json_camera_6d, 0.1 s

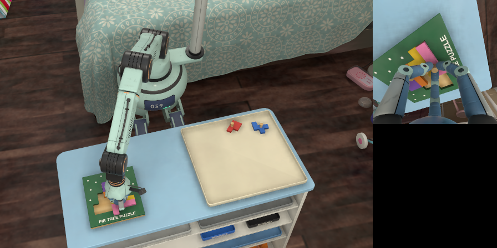R -242 289 1616, -4 65 76, -70 53 -48, 8, tips 0 -13 146, 10 5 146, -10 6 146. Base. Camera 1453, 1 -66 -75
{"arm": {"position": [-0.242, 0.289, 1.616], "rotation": [0.716, 0.550, -0.431, -0.697, 0.530, -0.483], "gripper": 0.008, "thumb": [0.000, -0.013, 0.146], "index": [0.010, 0.005, 0.146], "middle": [-0.010, 0.006, 0.146]}, "base": [0.000, 0.000, 0.000]}

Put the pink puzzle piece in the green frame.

{"arm": {"position": [-0.242, 0.292, 1.619], "rotation": [0.716, 0.549, -0.431, -0.697, 0.530, -0.483], "gripper": 0.000, "thumb": [0.000, 0.002, 0.138], "index": [-0.010, -0.006, 0.133], "middle": [0.011, -0.006, 0.132]}, "base": [0.000, 0.000, 0.000]}
